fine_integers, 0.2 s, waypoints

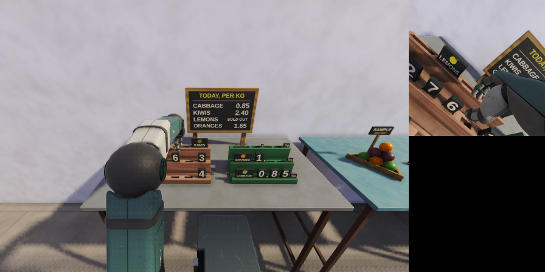R 75 -627 187, 0 -11 -99, 0 -99 11, 32, tips 15 23 124, 24 71 125, 7 70 125. Base. Head -90 28. Camera -59 82 630, 0 -88 -47, -100 0 0
7543,-62731,18695,30358,29,-50,3229,1526,2321,12423,2371,7055,12543,663,7046,12548,0,0,0,-15712,4902

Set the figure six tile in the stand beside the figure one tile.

7464,-62704,18711,30358,24,-29,3227,1496,2347,12479,2349,7083,12551,657,7123,12548,1364,0,0,-15712,4902
